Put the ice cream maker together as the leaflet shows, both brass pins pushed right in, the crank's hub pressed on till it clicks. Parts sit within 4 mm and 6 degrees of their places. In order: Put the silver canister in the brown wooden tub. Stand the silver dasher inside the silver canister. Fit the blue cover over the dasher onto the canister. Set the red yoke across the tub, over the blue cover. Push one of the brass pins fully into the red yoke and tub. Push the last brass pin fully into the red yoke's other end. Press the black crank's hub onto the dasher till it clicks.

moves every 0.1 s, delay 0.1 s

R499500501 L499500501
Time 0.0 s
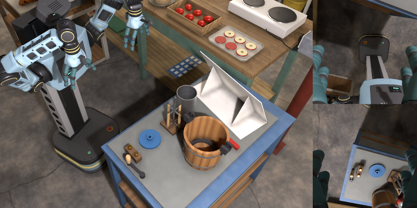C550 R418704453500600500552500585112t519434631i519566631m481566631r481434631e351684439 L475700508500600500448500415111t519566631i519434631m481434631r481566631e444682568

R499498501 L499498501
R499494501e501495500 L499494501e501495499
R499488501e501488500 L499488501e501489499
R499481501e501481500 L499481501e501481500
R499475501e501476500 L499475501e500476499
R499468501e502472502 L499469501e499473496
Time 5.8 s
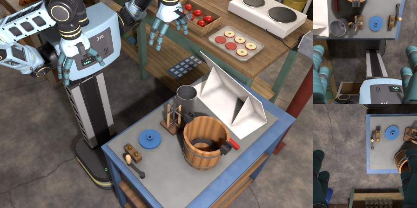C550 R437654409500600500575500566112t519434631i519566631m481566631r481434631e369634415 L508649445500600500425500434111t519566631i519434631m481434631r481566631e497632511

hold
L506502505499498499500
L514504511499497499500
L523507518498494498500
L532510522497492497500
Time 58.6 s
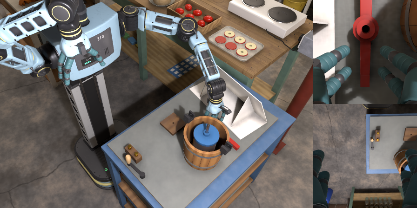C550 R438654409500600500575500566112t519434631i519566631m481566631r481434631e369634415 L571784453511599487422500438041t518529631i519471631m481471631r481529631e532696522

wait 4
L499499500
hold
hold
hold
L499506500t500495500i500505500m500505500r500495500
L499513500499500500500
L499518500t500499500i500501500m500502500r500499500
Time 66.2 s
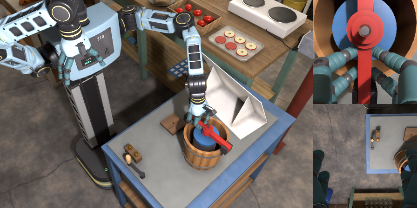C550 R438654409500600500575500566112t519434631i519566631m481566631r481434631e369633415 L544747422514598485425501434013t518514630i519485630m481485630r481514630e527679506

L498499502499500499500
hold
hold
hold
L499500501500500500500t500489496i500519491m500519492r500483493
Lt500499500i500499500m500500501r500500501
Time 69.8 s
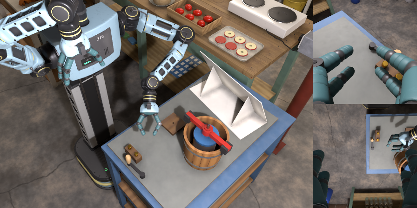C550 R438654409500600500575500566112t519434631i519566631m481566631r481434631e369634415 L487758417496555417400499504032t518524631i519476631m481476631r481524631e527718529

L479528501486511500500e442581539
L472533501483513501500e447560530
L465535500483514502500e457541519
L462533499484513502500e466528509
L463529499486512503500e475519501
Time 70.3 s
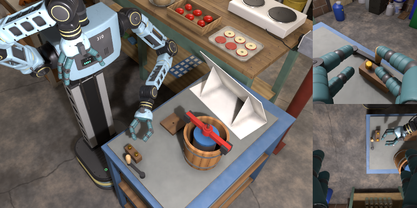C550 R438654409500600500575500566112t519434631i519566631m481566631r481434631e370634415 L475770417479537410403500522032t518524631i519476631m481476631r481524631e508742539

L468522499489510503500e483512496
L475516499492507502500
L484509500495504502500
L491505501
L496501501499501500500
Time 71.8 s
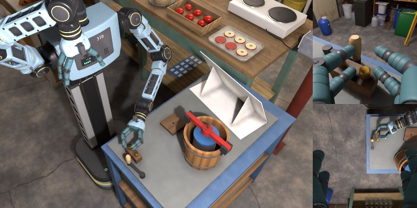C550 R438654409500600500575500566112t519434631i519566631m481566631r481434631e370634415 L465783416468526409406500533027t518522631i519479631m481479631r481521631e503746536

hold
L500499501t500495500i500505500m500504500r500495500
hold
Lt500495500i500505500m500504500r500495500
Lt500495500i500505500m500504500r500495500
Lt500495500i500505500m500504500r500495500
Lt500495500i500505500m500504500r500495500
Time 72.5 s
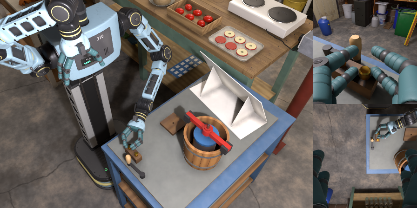C550 R438654409500600500575500566112t519434631i519566631m481566631r481434631e370634415 L465782416468526409406500533014t518515631i519485631m481483631r481516631e503746536

Lt500495500i500505500m500499500r500500499
Lt500495500i500505500m500499500r500500499
Lt500495500i500505500
Lt501495500i500505500
Lt501499499i500502499m500502499r500499499
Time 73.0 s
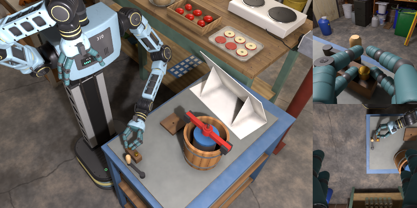C550 R438654409500600500575500566112t519434631i519566631m481566631r481434631e370634415 L465782416468526409406500533001t518508631i519491631m481483631r481515631e503746536

Lt500497498i500505497m500507498r500494498
Lt500496497i500507496m500509497r500492497
Li500507497r500492498
L499495501t500498500i500503499m500504499r500496499
L499488501m500504499r500496499
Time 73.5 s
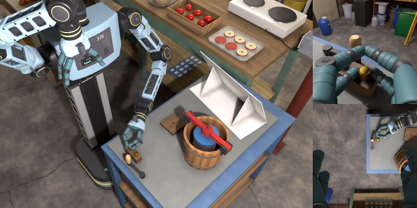C550 R438654409500600500575500566112t519434631i519566631m481566631r481434631e370634415 L465782415468526409406500533000t519506630i519494630m481484631r481514631e503746536

L500480501
L500475501t500498499e499500507
L501471502e497501509
L502470505
L508471512500499500500
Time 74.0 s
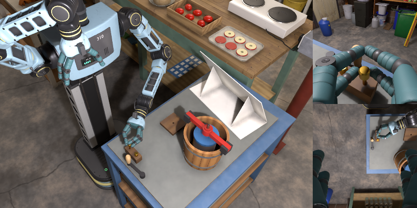C550 R438654409500600500575500566112t519434631i519566631m481566631r481434631e370633415 L465775416468526409406500533000t519506631i519493631m481484631r481514631e503746538

L517473522502497501500
L528475531505493502500
L537476539508489502500
L544477542511484504500
L549477542515479505500
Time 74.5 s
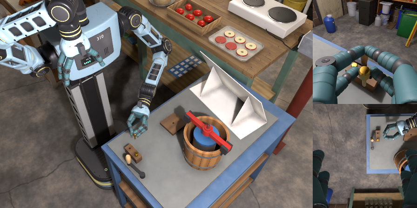C550 R438654409500600500575500566112t519434631i519566631m481566631r481434631e370633415 L473764424473530409404497527000t519506631i519493631m481484631r481514631e504743550

L551478539518474508500
L552479535520470510500
L551480531521467513500
L549482527521465515500
L547483524519465517500e500508482
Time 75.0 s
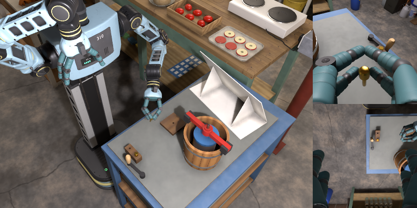C550 R438654409500600500575500566112t519434631i519566631m481566631r481434631e370633415 L494756440499551414402483491000t519506631i519493631m481484631r481514631e499741562

L545484520518465519500
L544486518516465521500
L542487515514465522500
L541488513512465524500
L541488511510465525500e514500464
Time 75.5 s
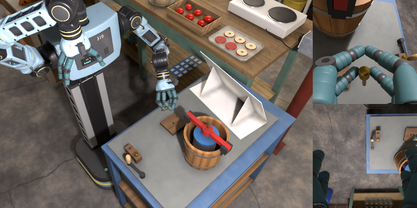C550 R438654409500600500575500566112t519434631i519566631m481566631r481434631e370633415 L515750449519575436429466438000t519506631i519493631m481484631r481514631e501744550

L540489510507465526500e523490473
L541490509505465526500e527484481
L542491508502466526500e524484485
L542491506499466526500e520485489
L542493505497466525500e516487491
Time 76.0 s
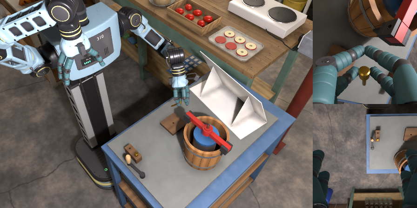C550 R438654409500600500575500566112t519434631i519566631m481566631r481434631e370633415 L530747453517586451476456414000t519506631i519493631m481484631r481514631e509741543

L542494503495467524500
L540496501493469522500
L536499499492472519500
L529501497492477515500
L523502496493482511500
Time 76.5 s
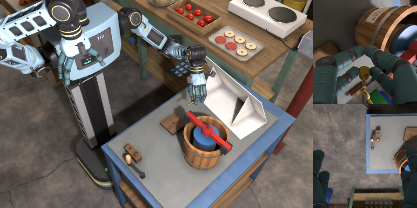C550 R438654409500600500575500566112t519434631i519566631m481566631r481434631e369633415 L548745453509586450535450420000t519506631i519493631m481484631r481514631e512738538

L515504494494485509500
L509506492495487508500
L502507490495489506500
L496508490
L493507492
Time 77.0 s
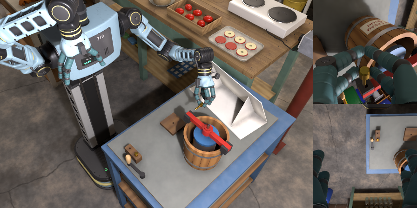C550 R438654409500600500575500566112t519434631i519566631m481566631r481434631e369633415 L554748450508583445556450433000t519506631i519493631m481484631r481514631e511740535

hold
hold
hold
hold
L496499499499501501500
L494500497
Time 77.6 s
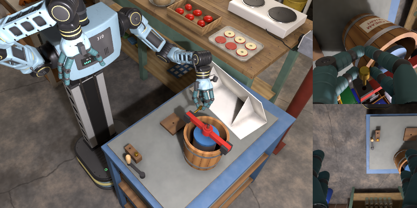C550 R438654409500600500575500566112t519434631i519566631m481566631r481434631e369633415 L552749448509583444557450435000t519506631i519493631m481484631r481514631e510741535

L492500495499501501500
L491500494
L491499494
L490499493e497503492
L489499492
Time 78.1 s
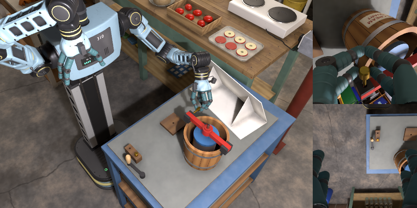C550 R438654409500600500575500566112t519434631i519566631m481566631r481434631e369633415 L550749446507582443557450435000t519506631i519493631m481484631r481514631e509741534

L487499490
L487499490
L487499490
L489499492
L491499494
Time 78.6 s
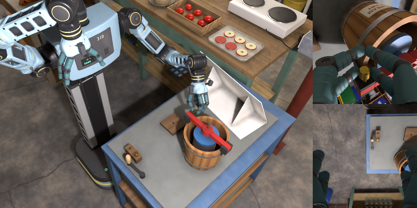C550 R438654409500600500575500566112t519434631i519566631m481566631r481434631e370634415 L545749442507582443557450435000t519506631i519493631m481484631r481514631e508742531

L494499497
hold
hold
hold
hold
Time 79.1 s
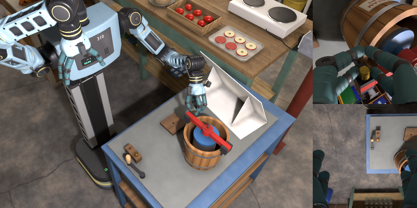C550 R438654409500600500575500566112t519434631i519566631m481566631r481434631e370634415 L543749441507582443557450435000t519506631i519493631m481484631r481514631e508743530

hold
Lt500503500i500499499m500502499r500499499
Lt500511500i500490500m500496500r500504500
Lt500516500i500485500m500493500r500508500
Li500486501m500493500r500508500
Lm500493500r500507500
Lr500503500
hold
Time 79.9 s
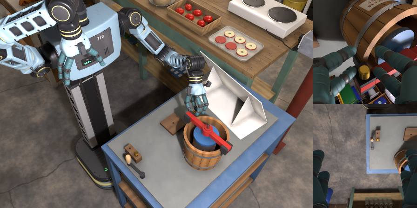C550 R438654409500600500575500566112t519434631i519566631m481566631r481434631e370634415 L543749441507582443557450435027t519522631i519478631m481477631r481523631e508743530

L500499501m500500501
L504494504m500501500
L508488508
L508481508m500501500
L505477506500501500500
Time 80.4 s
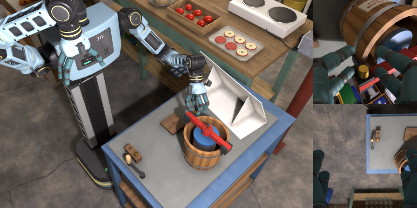C550 R438654409500600500575500566112t519434631i519566631m481566631r481434631e370634415 L544748441507582443557450435029t519523631i519478631m481476631r481523631e508742530

L501480505501502499500
L498487506502504497500
L497495511504508494500
L495501515506513490500e503497510
L493506520508518486500
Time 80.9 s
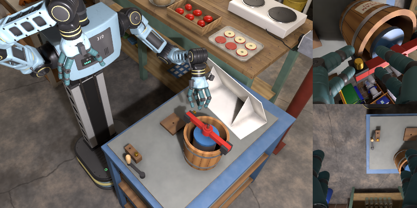C550 R438654409500600500575500566112t519434631i519566631m481566631r481434631e370634415 L545742445507583445551450430029t519523631i519478631m481477631r481523631e512739532

L491510522510523482500
L488514523510526479500
L486516522510529476500
L484518518508530474500
L483520514506531473500e496496536
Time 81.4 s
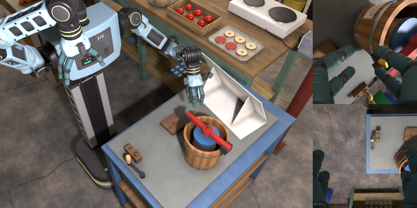C550 R438654409500600500575500566112t519434631i519566631m481566631r481434631e369633415 L541747453514587453510451413029t519523631i519478631m481477631r481523631e513737544

L482522509503531473500e493497536
L482522505501531472500e491496537
L482522501498531472500e490494536
L482522497495531473500
L482522493493531473500
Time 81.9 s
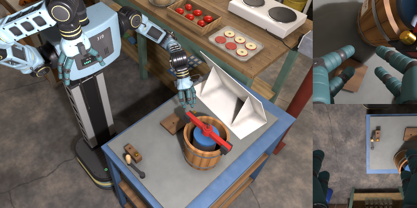C550 R438654409500600500575500566112t519434631i519566631m481566631r481434631e370633415 L535756456527580447455461420029t519523631i519478631m481477631r481523631e509735559

L482521489491531474500
L483520486489530475500
L484520484487529477500
L487519485487526481500
L489517486487522484500
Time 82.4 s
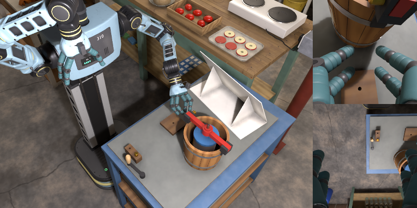C550 R438654409500600500575500566112t519434631i519566631m481566631r481434631e370633415 L529763451526564428418475449029t519523631i519477631m481477631r481523631e507732566

L492514489489517488500
L495511492492513492500
L497507496495508495500
hold
hold
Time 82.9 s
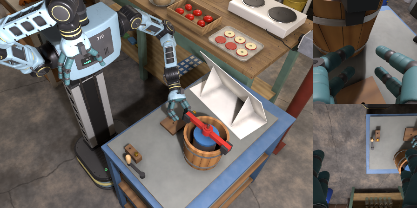C550 R438654409500600500575500566112t519434631i519566631m481566631r481434631e370633415 L526769446516549414405485474029t519523631i519477631m481477631r481523631e508730568

hold
hold
B500500499
B499500492
B496500479
L499499500 B494499465
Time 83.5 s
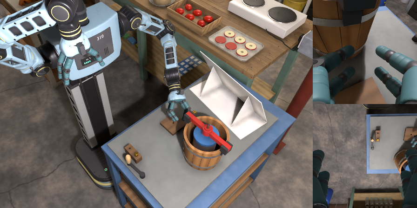C550 R436654409500600500576500565112t519434631i519566631m481566631r481434631e367633417 L525769444514549414404485476029t519523631i519477631m481477631r481523631e509730566

B492499452
B490499441
B488499433
B487499429
B487499428
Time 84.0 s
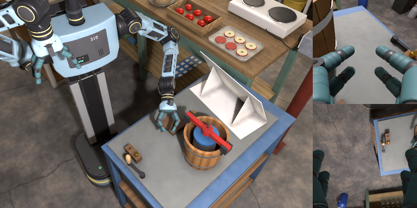C550 R411654410500600500588500547112t519434631i519566631m481566631r481434631e343633433 L505769425496549413401486497029t519523631i519477631m481477631r481523631e516730546

B488499430
B489500435
B490500444
B492499455
B495499468
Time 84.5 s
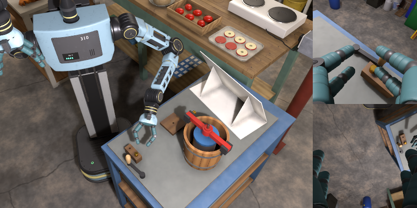C550 R383654417500600500597500525112t519434631i519566631m481566631r481434631e324634454 L478769409475549416403486520029t519523631i519477631m481477631r481523631e518730525

B497500483
hold
hold
hold
hold
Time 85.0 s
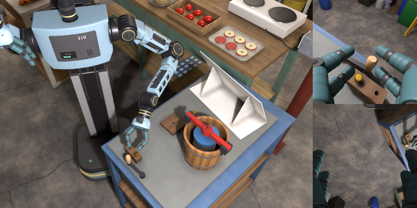C550 R379654419500600500598500520112t519434631i519566631m481566631r481434631e322634457 L473769407471549418404485525029t519523631i519477631m481477631r481523631e517730522

hold
L499501501498502499500t500501500i500501500m500501500
L500503500497504499500t500497499i500506498m500506498r500495499
L501506499494506499500t500499500i500501500m500502500r500498500
L500507500492509499500t500498500i500504499m500504499r500496499e506492495
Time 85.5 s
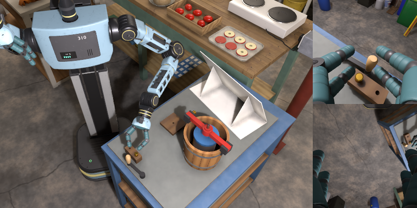C550 R378654419500600500598500520112t519434631i519566631m481566631r481434631e322633457 L473769407470548417405486526028t519523630i519479631m481478631r481523631e518730522

L500509500490511499500t500502501i500499501m500499501r500501501
L500509500489513498500t500500501i500498501r500501501
L501510500488513499500
L503510500488513499500m500499500
L505509501489511499500i500499500
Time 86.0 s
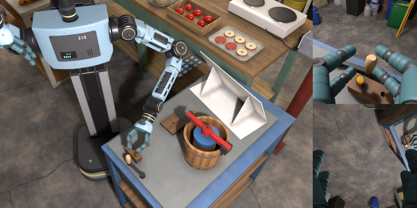C550 R379654419500600500598500520112t519434631i519566631m481566631r481434631e322633457 L472773406457536417411493544026t519522631i519479631m481479631r481522631e524721515

L504508502491510499500
L501507503493508500500
L500505502495506500500
L499503502497504500500
L499501501
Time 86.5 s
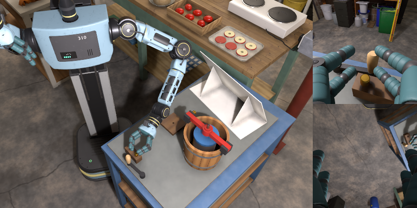C550 R379654419500600500598500520112t519434631i519566631m481566631r481434631e322633457 L474776406447527419416499554027t519522631i519478631m481479631r481522631e526718510

hold
hold
hold
L498505500
L498512500
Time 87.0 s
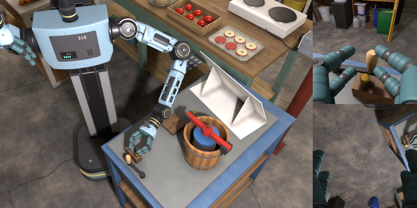C550 R379654419500600500598500520112t519434631i519566631m481566631r481434631e322633457 L473777406446526420417500556027t519522631i519478631m481479631r481522631e525718509

L498516500
L499516501
L499511501
hold
hold
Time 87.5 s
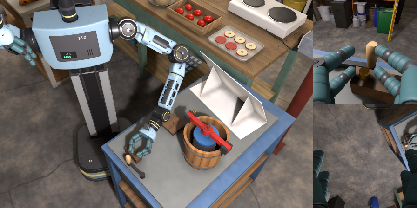C550 R379654419500600500598500520112t519434631i519566631m481566631r481434631e322633457 L473782406446526420417500556027t519522631i519478631m481479631r481522631e524721507

hold
hold
Lt500494500i500505500m500505500r500495500
hold
Lt500494500i500505500r500494500
Lt500494500i500505500m500505500r500494500
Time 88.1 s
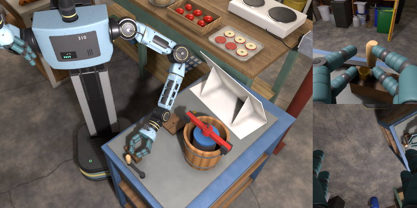C550 R379654419500600500598500520112t519434631i519566631m481566631r481434631e322633457 L473782406446526420417500556017t519516631i519483631m481483631r481518631e524721507

Lt500494500i500505500m500505500r500495500
Lt500494500i500505500m500505500r500494500
Lt500494500i500505500m500499500r500500499
Lt500494500i500505500r500500499
Li500505500
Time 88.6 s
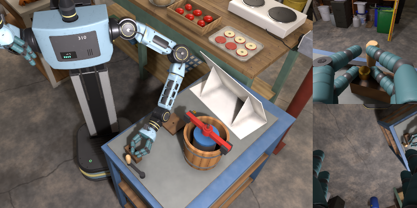C550 R379654419500600500598500520112t519434631i519566631m481566631r481434631e322633457 L473782406446526420417500556003t519508632i519489631m481484632r481515632e524721507

Li500505500
Lt500498499i500502499m500502499r500498499
Lt500495498i500506497m500508498r500493498
L500495501t500496498i500505497m500507498r500494498
L500487501
L500479501
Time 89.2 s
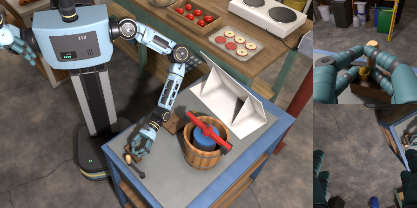C550 R379654419500600500598500520112t519434631i519566631m481566631r481434631e322633457 L473782406446526420417500556000t519504631i519492631m481485631r481514631e524721507

L499473501
L499470501
L499466500501498500500
L502463499504494500500i500504498
L504459498507490500500
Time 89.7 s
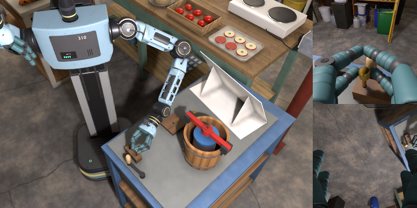C550 R379654419500600500598500520112t519434631i519566631m481566631r481434631e322633457 L473771406447527419416500555000t519504631i519492631m481485631r481514631e527714511

L505455497509487500500
L513450495513483501500e492516531
L525447494516478502500t500498498e490518524
L541445490518472503500i500504498
L550448488519468505500t500498499
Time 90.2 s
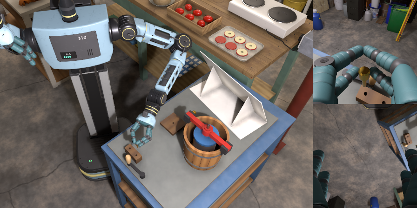C550 R379654419500600500598500520112t519434631i519566631m481566631r481434631e322633457 L479752404465541416407490534000t519504630i519492631m481485631r481514631e525717521

L557454487520466507500
L561459487520465509500i500503499e504496475
L564464489519464512500e504493470
L566469491519463514500t500498499
L568473494518463516500
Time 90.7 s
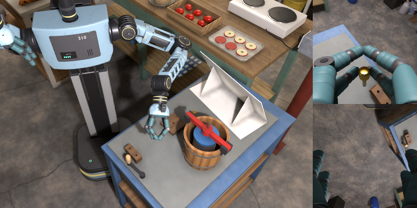C550 R379654419500600500598500520112t519434631i519566631m481566631r481434631e322633457 L503736399497563422404476484000t519505631i519491630m481485631r481514631e526716512

L569478496516463518500
L569482499514463520500
L569487501512463521500
L570490504510462522500
L570493507508462523500
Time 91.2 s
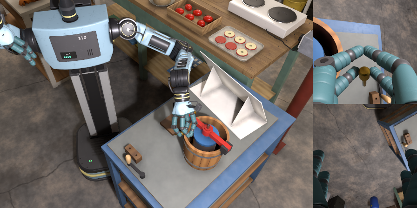C550 R379654419500600500598500520112t519434631i519566631m481566631r481434631e322633457 L532730398512580441434462435000t519505631i519491630m481485631r481514631e526714501

L571496510505462524500
L571500512503463524500
L572504515500464524500e498490481
L571507516498464523500e497490481
L569512519496466522500
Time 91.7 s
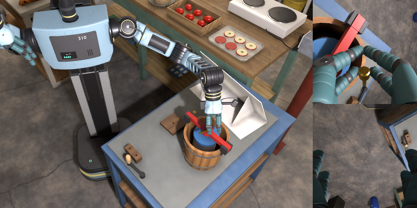C550 R379654419500600500598500520112t519434631i519566631m481566631r481434631e322633457 L561730403510587452489453412000t519505631i519491630m481485631r481514631e525710493

L567515520494467520500
L560519520493470517500
L552520518493474513500
L539521514494480510500
L527520510496484507500
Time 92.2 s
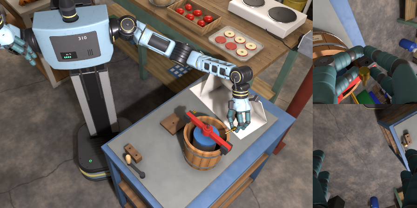C550 R379654419500600500598500520112t519434631i519566631m481566631r481434631e322634457 L584736409506586449535450420000t519505631i519491630m481485631r481514631e525706489

L516519505497488505500
L507518501497490503500
L500516497497492503500
L494515494497493503500
L490512492497494502500
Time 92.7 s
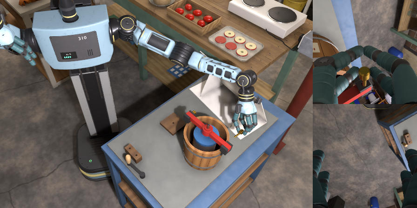C550 R379654419500600500598500520112t519434631i519566631m481566631r481434631e322634457 L591745411507584446553450431000t519505631i519491630m481485631r481514631e525705486

L487511491
L490507493
L493503496
hold
hold
